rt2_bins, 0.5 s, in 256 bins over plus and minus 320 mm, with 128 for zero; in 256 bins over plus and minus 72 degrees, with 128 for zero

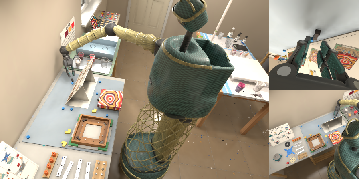R 766 -511 873, -24 61 -76, -93 -36 0, 28. Base. Camera 626 906 2067, -25 -69 -68, -97 19 16

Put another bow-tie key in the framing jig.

0 128 128 127 129 128 128 191 128 128 128
